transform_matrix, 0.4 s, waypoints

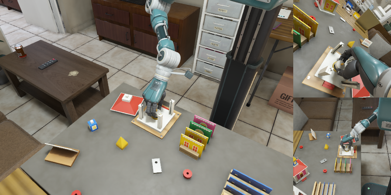R 355 -112 795, 0 0 -100, 97 23 0, 28, tips 15 26 124, 24 69 125, 6 69 125, -11 42 56, -22 41 51. Base. Camera 782 314 1425, -48 -55 -68, -75 67 -1
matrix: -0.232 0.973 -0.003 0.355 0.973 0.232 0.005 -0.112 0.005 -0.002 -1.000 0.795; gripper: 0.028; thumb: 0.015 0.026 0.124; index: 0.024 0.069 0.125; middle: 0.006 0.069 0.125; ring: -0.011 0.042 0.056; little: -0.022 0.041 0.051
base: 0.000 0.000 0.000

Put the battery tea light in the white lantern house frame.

matrix: -0.232 0.973 -0.002 0.355 0.973 0.232 0.005 -0.112 0.005 -0.001 -1.000 0.792; gripper: 0.014; thumb: 0.016 0.042 0.120; index: 0.023 0.062 0.123; middle: 0.006 0.062 0.122; ring: -0.011 0.043 0.056; little: -0.021 0.041 0.052
